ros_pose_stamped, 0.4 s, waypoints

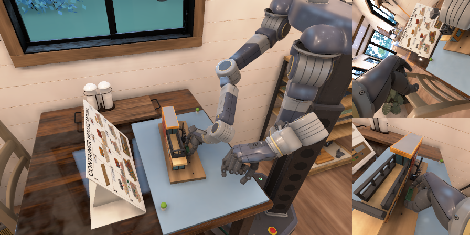R 429 157 57, 37 11 -92, 29 -96 0, 24, tips 15 20 124, 16 73 125, 6 45 63, -10 43 56, -22 42 51. L 285 441 244, 26 29 -92, -96 12 -23, 27, tips 15 -18 124, 15 -75 125, 6 -44 74, -10 -40 66, -22 -39 59. Base. Camera 413 890 787, 8 -79 -61, -99 -10 1
right_pose: {position: {x: 0.4293, y: 0.1575, z: 0.0572}, orientation: {x: -0.970, y: -0.144, z: -0.195, w: 0.026}}
right_gripper: {position: 0.0235}
right_thumb: {thumb_x: 0.0153, thumb_y: 0.0201, thumb_z: 0.1243}
right_index: {index_x: 0.0157, index_y: 0.0727, index_z: 0.1255}
right_middle: {middle_x: 0.0064, middle_y: 0.0446, middle_z: 0.0626}
right_ring: {ring_x: -0.0104, ring_y: 0.0432, ring_z: 0.0557}
right_little: {little_x: -0.0220, little_y: 0.0419, little_z: 0.0508}
left_pose: {position: {x: 0.2849, y: 0.4414, z: 0.2444}, orientation: {x: -0.662, y: 0.722, z: 0.021, w: 0.200}}
left_gripper: {position: 0.0265}
left_thumb: {thumb_x: 0.0148, thumb_y: -0.0180, thumb_z: 0.1244}
left_index: {index_x: 0.0149, index_y: -0.0753, index_z: 0.1253}
left_middle: {middle_x: 0.0065, middle_y: -0.0437, middle_z: 0.0742}
left_ring: {ring_x: -0.0098, ring_y: -0.0402, ring_z: 0.0659}
left_little: {little_x: -0.0216, little_y: -0.0389, little_z: 0.0595}
base: {forward: 0.0000, left: 0.0000, turn_left: 0.000}

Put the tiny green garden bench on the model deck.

right_pose: {position: {x: 0.4311, y: 0.1556, z: 0.0498}, orientation: {x: -0.969, y: -0.143, z: -0.197, w: 0.029}}
right_gripper: {position: 0.0081}
right_thumb: {thumb_x: 0.0173, thumb_y: 0.0291, thumb_z: 0.1233}
right_index: {index_x: 0.0165, index_y: 0.0644, index_z: 0.1242}
right_middle: {middle_x: 0.0065, middle_y: 0.0446, middle_z: 0.0625}
right_ring: {ring_x: -0.0102, ring_y: 0.0426, ring_z: 0.0558}
right_little: {little_x: -0.0216, little_y: 0.0419, little_z: 0.0508}
left_pose: {position: {x: 0.2849, y: 0.4413, z: 0.2444}, orientation: {x: -0.662, y: 0.722, z: 0.021, w: 0.200}}
left_gripper: {position: 0.0266}
left_thumb: {thumb_x: 0.0142, thumb_y: -0.0177, thumb_z: 0.1244}
left_index: {index_x: 0.0155, index_y: -0.0760, index_z: 0.1252}
left_middle: {middle_x: 0.0065, middle_y: -0.0430, middle_z: 0.0738}
left_ring: {ring_x: -0.0098, ring_y: -0.0402, ring_z: 0.0657}
left_little: {little_x: -0.0214, little_y: -0.0389, little_z: 0.0595}
base: {forward: 0.0000, left: 0.0001, turn_left: 0.000}
